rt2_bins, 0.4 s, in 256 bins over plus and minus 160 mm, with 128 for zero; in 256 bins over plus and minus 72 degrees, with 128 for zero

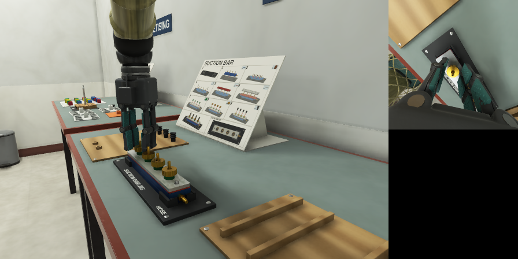R 659 -129 851, -1 -1 -100, 57 -82 0, 33. Camera 422 -679 1019, 57 79 -24, 81 -59 -2

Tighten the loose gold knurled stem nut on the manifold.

0 128 128 128 128 128 137 255
